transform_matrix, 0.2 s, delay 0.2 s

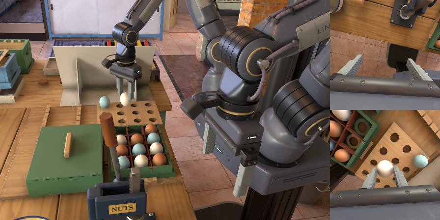R 379 -295 129, 0 -1 -100, 60 -80 0, 40. L 328 302 269, 0 0 -100, 0 -100 0, 110. Base. Camera 593 659 631, -32 -81 -50, -94 33 6
right matrix: 0.801 0.599 0.001 0.379 0.599 -0.801 -0.006 -0.295 -0.003 0.005 -1.000 0.129; gripper: 0.040
left matrix: 1.000 0.000 -0.002 0.328 0.000 -1.000 0.000 0.302 -0.002 0.000 -1.000 0.269; gripper: 0.110
base: 0.000 0.000 0.000

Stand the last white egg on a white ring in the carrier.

right matrix: 0.800 0.599 0.001 0.375 0.599 -0.800 0.000 -0.193 0.001 0.001 -1.000 0.121; gripper: 0.037
left matrix: 1.000 0.000 -0.001 0.327 0.000 -1.000 -0.001 0.302 -0.001 0.001 -1.000 0.269
